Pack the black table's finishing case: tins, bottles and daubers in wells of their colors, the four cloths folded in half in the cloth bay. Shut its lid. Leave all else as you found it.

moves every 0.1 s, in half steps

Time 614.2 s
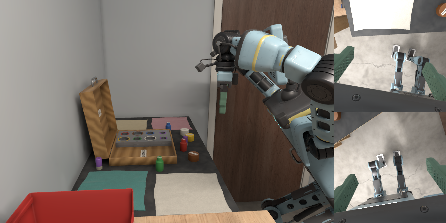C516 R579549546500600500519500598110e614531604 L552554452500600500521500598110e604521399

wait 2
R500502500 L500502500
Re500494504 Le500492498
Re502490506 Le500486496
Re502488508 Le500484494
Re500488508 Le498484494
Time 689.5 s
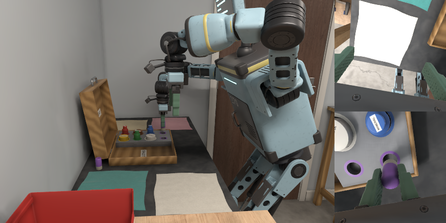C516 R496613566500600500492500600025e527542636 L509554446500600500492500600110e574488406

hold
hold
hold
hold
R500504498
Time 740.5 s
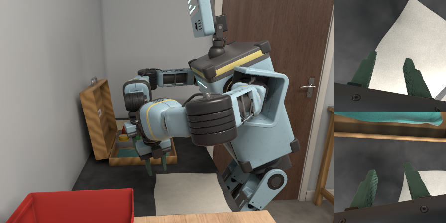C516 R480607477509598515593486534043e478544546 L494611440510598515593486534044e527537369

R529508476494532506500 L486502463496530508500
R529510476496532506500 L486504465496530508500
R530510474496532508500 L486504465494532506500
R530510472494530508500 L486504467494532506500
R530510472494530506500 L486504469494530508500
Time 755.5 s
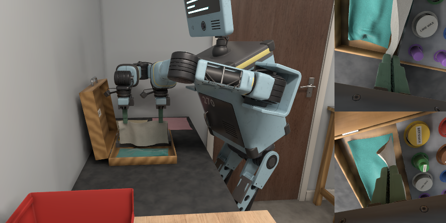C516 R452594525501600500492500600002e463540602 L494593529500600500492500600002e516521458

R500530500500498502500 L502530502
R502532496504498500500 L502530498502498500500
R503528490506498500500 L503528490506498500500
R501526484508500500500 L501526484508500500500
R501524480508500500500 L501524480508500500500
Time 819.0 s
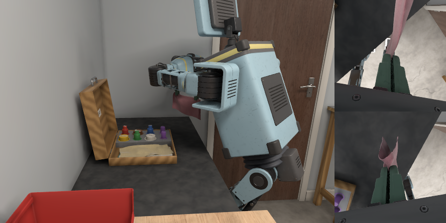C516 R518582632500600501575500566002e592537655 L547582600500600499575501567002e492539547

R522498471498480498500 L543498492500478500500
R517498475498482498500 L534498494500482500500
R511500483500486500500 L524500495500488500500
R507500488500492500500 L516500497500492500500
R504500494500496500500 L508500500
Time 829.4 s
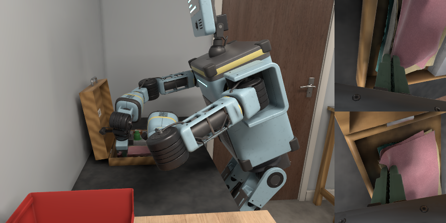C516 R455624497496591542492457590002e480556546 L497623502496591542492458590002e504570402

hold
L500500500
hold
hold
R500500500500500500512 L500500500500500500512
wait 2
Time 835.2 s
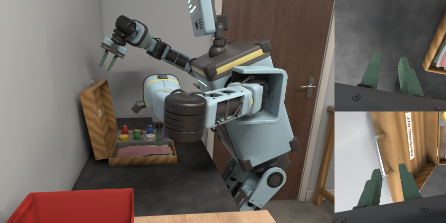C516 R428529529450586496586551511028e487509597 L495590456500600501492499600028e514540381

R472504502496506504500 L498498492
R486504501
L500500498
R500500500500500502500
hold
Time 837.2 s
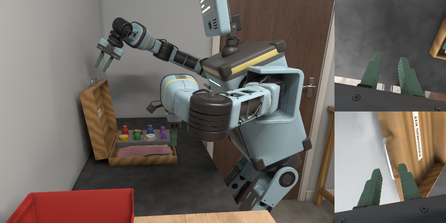C516 R424530529448585495585553507028e498511589 L509590457500600501492499600028e529540382

R472500498 B485500499
R472502496 B486500500
R476500499 B488500500
R480498499 B489500500
R480500499 B491500500
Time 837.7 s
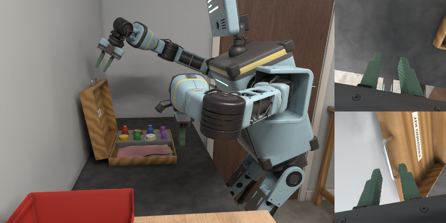C516 R424529530447585495585553507028e504511584 L516590457500600501492499600028e536540383

R484500499 B493500500
R490500497 B495500500
R494502498 B497500500
R496500500
hold
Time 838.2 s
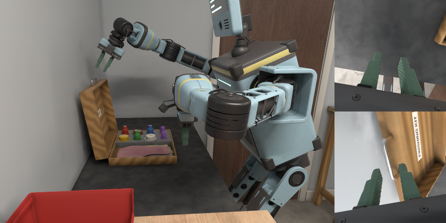C516 R424530529447585495585553507028e506511582 L519590458500600501492499600028e538540383

hold
hold
hold
R500500500
R496504498
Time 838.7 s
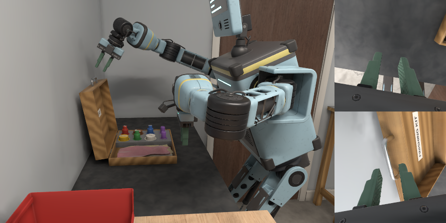C516 R424530529447585495585553507028e506511582 L519590458500600501492499600028e538540383

R494508498
R492510498
R492510498
R494510496
R494510496
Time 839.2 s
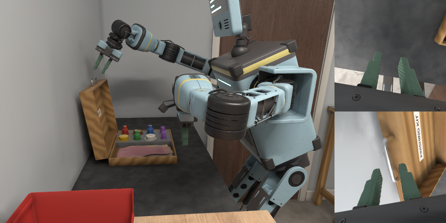C516 R422532529447585495585553507028e505512580 L519590458500600501492499600028e538540383

R492510498500498500497
R492508498
R494508498
R494508498
R492510498
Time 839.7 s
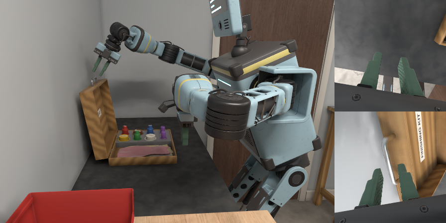C516 R420535528447585495585553508025e504514579 L519590458500600501492499600028e538540383

R492510498
R494510498
R494508498
R494510498
R494510500
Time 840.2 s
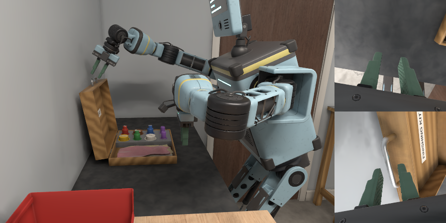C516 R418537527447585495585553508025e504515578 L519590458500600501492499600028e538540383

R494510500
R494508500
R494510498
R494510500
R494510500
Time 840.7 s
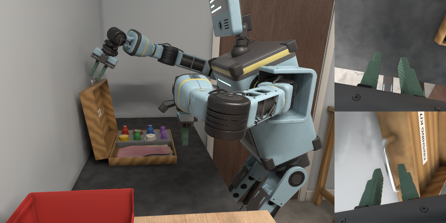C516 R417540527447585495585553508025e503516577 L519590458500600501492499600028e538540383

R494508500
R494510500
R494510500
hold
hold
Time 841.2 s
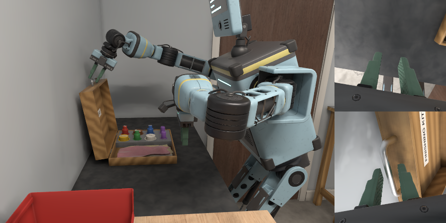C516 R415542527447585495585553508025e503517576 L519590458500600501492499600028e538540383

R500500500
hold
R500500500502500500495
hold
R500500500500500500495
R500500500
R500500500500500500495
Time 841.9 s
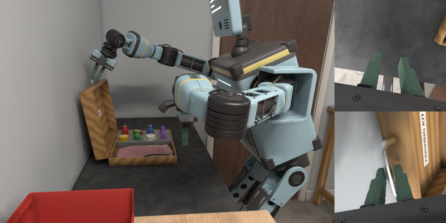C516 R415542527447585495585553508015e503517576 L519590458500600501492499600028e538540383

hold
R500500500500500500497
hold
hold
hold
R506500500500498500500
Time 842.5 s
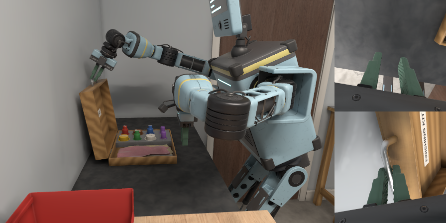C516 R415542527447585495585553507010e503517576 L519590458500600501492499600028e538540383

R514498501
R520496501500498498500
R526496502
R532496502502498496500
R538496502502498494500
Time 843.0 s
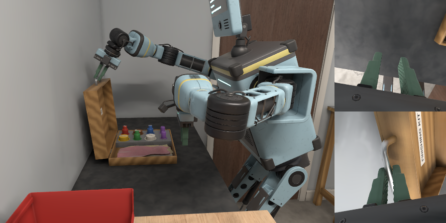C516 R421541528448585495585552508010e504517581 L519590458500600501492499600028e538540383

R542498502
R542498504500498496500
R536500504500498496500
R528500502502500496500
R520502501502500496500
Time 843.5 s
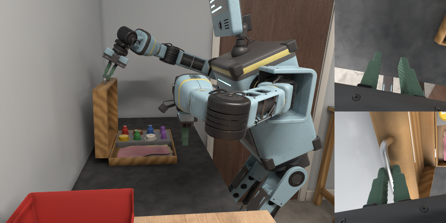C516 R431540528451587495587549508010e505516588 L519590458500600501492499600028e538540383

R514502501
R508502500
hold
hold
R510502501502498496500
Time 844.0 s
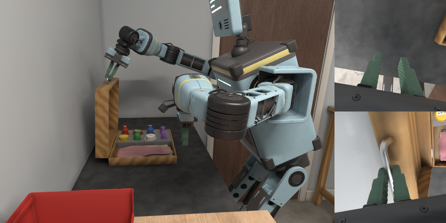C516 R433540529452587495587549508010e506516589 L519590458500600501492499600028e538540383

R522502503502498494500
R538504504502498494500
R550506505502500494500
R558508505500498492500
R562510506500498492500
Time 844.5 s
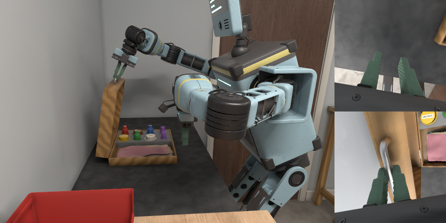C516 R442540530455589496589545508010e507516595 L519590458500600501492499600028e538540383

R564514506502500492500
R566516506502500492500
R566518508502498492500
R564520508500498492500
R562522508500500492500
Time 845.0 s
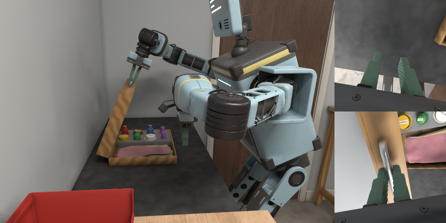C516 R462545531462592496592538509010e510517603 L519590458500600501492499600028e538540383

R562524508502500492500e511504525
R560528507502500492500e509504521
R560530507502500492500e509506521
R558532507500500494500e507508516
R556534507500500494500e505512516
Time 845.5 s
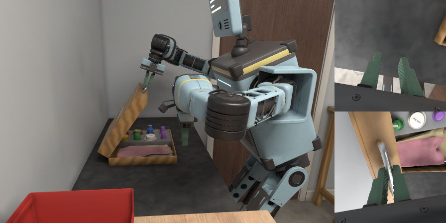C516 R479553533468595497594532509010e512519609 L519590458500600501492499600028e538540383

R550534507500500492500e505510514
R544532507
R536528506500500494500
R528524506
R516514503
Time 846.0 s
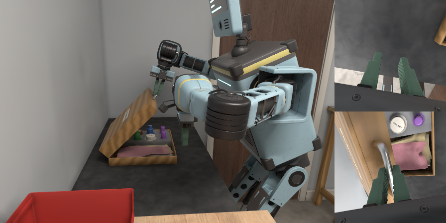C516 R490562534472596497596528510010e513522612 L519590458500600501492499600028e538540383

R504504502502500498500
hold
hold
R508510502500502500500
R520522503500502498500
